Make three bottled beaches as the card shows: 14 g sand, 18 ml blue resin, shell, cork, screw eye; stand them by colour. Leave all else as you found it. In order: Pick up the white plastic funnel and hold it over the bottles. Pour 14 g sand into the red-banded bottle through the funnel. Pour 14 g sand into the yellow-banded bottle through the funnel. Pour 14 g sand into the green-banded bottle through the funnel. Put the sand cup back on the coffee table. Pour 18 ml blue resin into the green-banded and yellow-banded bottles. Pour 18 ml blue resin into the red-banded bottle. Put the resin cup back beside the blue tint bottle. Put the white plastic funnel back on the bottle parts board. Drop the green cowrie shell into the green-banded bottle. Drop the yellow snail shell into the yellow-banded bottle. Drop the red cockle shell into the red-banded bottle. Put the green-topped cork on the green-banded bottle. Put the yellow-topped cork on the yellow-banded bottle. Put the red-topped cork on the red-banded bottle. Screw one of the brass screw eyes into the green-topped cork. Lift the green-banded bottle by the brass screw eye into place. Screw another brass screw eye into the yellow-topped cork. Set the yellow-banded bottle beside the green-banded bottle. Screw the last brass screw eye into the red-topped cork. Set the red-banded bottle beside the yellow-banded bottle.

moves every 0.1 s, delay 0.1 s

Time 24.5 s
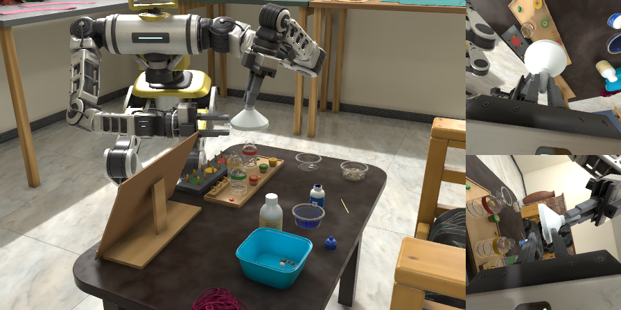C523 R494604548600499496499400500030e384613597 L506590547471595490531499405016e554575606

hold
hold
L500500500501500500505
hold
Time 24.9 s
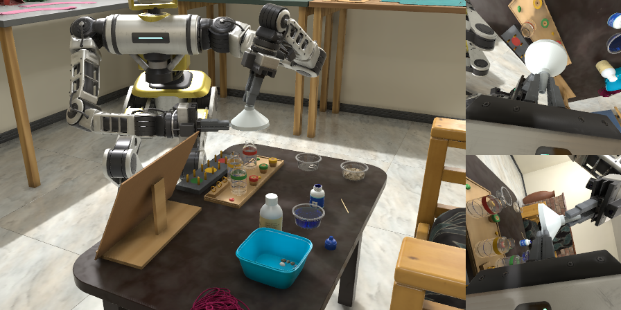C523 R494604548600499496499400500000e384613597 L506590547471595490531500405016e554575606

L500500500500500500500
hold
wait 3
L500500500500500500524
hold
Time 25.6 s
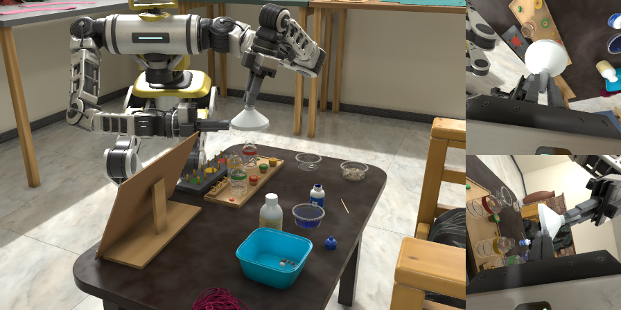C523 R494604548600499496499400500000e384613597 L506590547471595490531500405016e554575606

hold
hold
L500496500
L500489500e500491497
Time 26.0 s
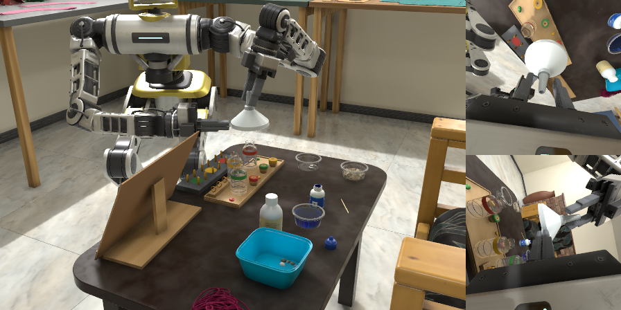C523 R494604548600499496499400500000e384613597 L506590547471595490531500405040e554575606

R500500500504500499500 L503481498500499500500e502483498
R500500500511500499500 L510473495499496500500e502480498
R500500500522500499500 L521481489497491500500e506482507
R500499500535500499500 L534504481495486501500e510492518
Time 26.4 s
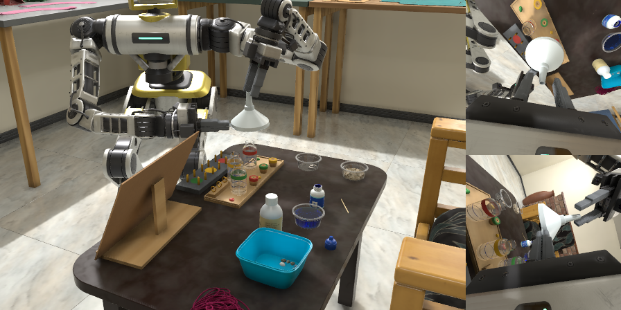C523 R494605548600499496498400492000e384613597 L508581546471595489533499406040e554569605

R500500500544499499500 L532516482495487501500e509499518
R500500500547499498500 L516510491
R499501500549499498500 L514508493498495500540
R500500500549499498500 L528517485496488501540
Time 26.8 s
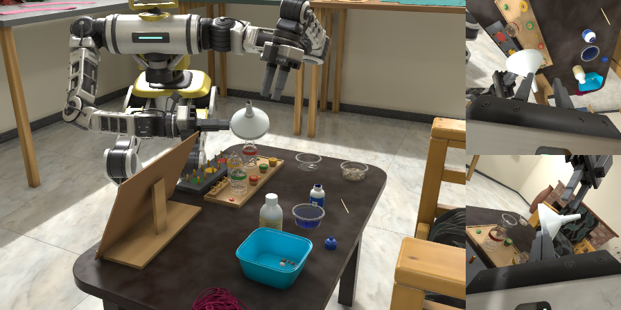C523 R494604548600498496496424436000e382611594 L519584540473594480548495412040e557567610

R500500499548499499500 L540526481494483502540
R500500500548499499500 L545529483493482503516
R500500500548499498500 L546529489492482504500
R500500500548499498500 L546529496492482505500
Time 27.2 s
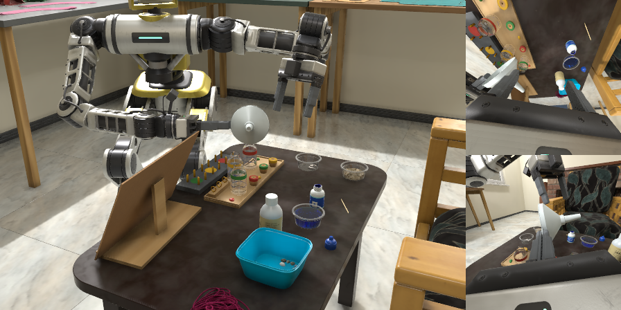C523 R494605548600499496496488401000e380607591 L535594533476591467566490425096e561567619

R500500500548499499500 L545529504492482506500
R500500500548499499500 L544529512492482507500
R500499500548499498500 L542527518492483507500
R500500500548499498500 L540526523492484508500e500477530
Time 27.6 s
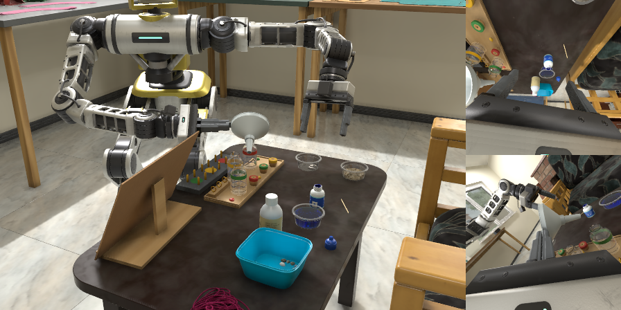C523 R494605548600499496498558419000e378602588 L555607534479584450585490448096e564559633

R500500500548499499500 L539525525492485508500
R500499501548499499500 L539524525492485508500
R500495510538500499500e492485492 L533521522493488507500
R501490524521500499500e487486493 L523515516495492505500
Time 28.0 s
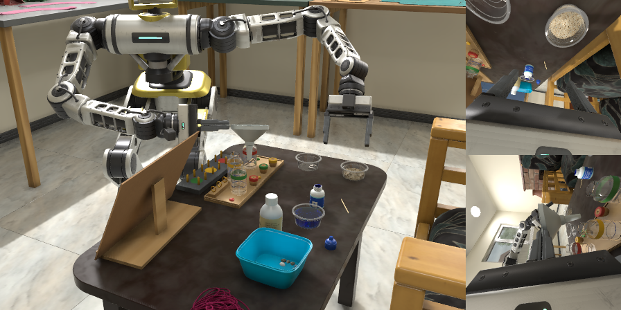C523 R494604548600499496501598480000e376597585 L573619544483575436595496470096e564551644

R502487532508500500500e487490496 L512508509497495503500
R502487534503500500500e489495499 L504504503
R501489529
R501493520
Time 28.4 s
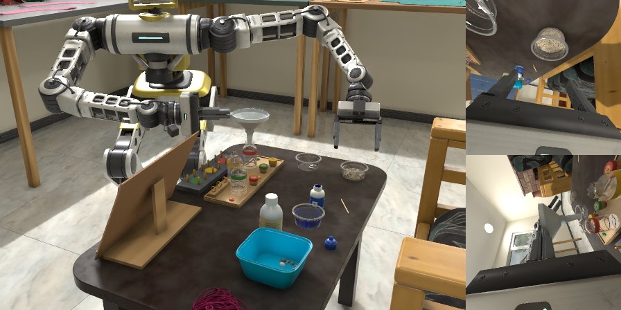C523 R495599560600499495501600500000e371593583 L580623549485570431598500479096e564552647

R501495511
hold
R500499501
hold
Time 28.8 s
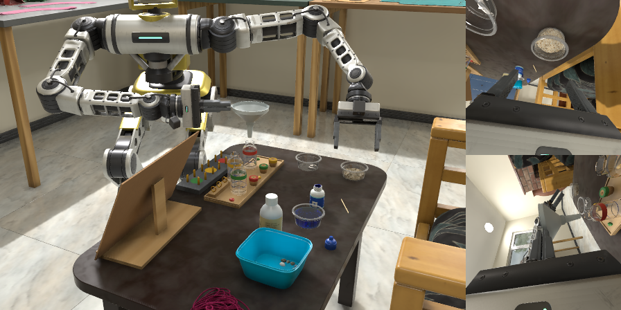C523 R495597566600499495501600500000e370593583 L579623549485571431598500478096e564552647

hold
L500506501
L501513502
L501522502
L501529501500500500496
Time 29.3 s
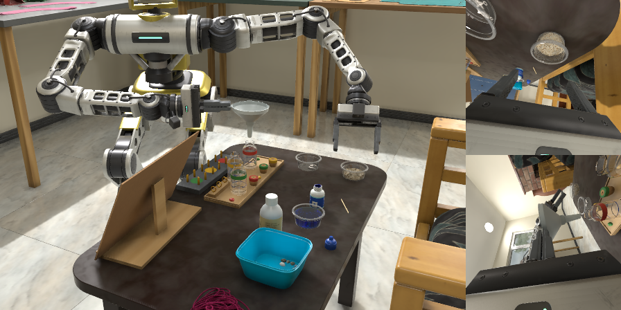C523 R495597566600499496501600500000e370593583 L579626549485571431598500478096e564553646

L501529500e502516492
L501525500e502514493
L500517500e501508495
L500509501e501504497
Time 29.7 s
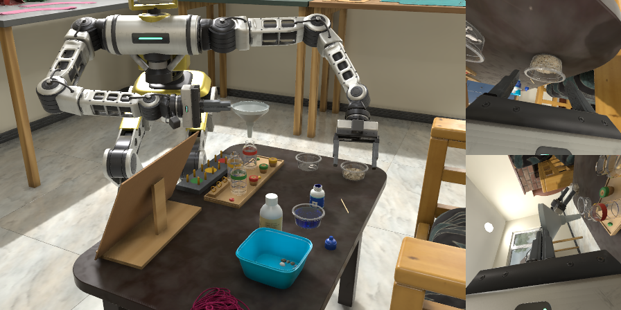C523 R495597566600499496501600500000e370593583 L580638549484570431598500478092e564559643

L500504501e500502498
L500501500e501501499
Le500501500
hold
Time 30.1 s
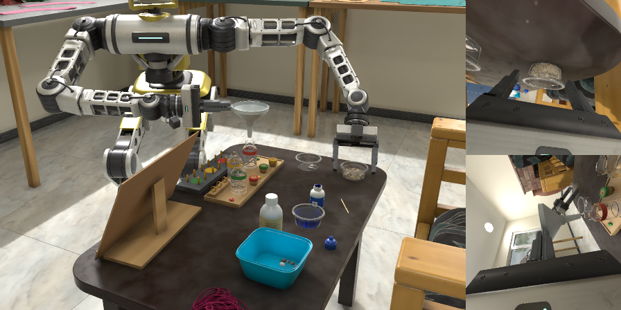C523 R495597566600499496501600500000e370593583 L580640550485571431598500478092e564560642

hold
L500500500501500500496
hold
L500500500500500500496
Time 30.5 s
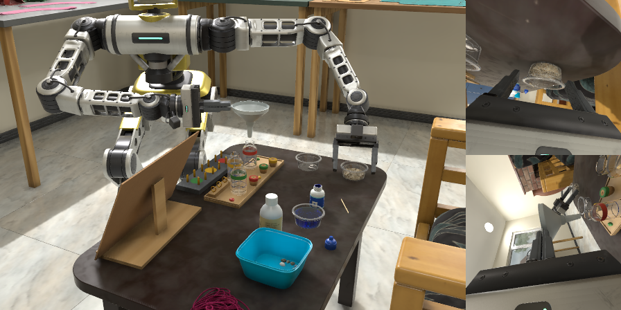C523 R495597566600499496501600500000e370593583 L580640550485571431598500478091e564560642

L500500500500500500496
L500500500500500500496
L500500500500500500496
L500500500500500500496
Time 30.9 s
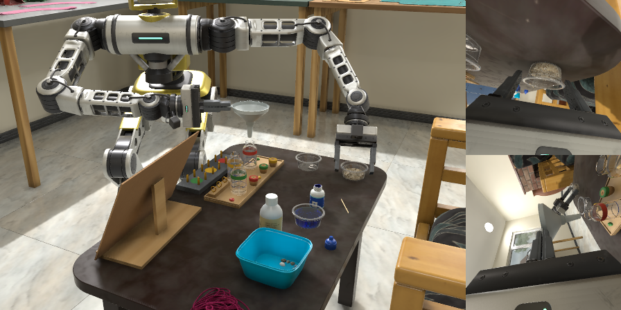C523 R495597566600499496501600500000e370593583 L580640550485571431598500478083e564560642

L500500500500500500496
L500500500500500500496
L500500500500500500496
hold
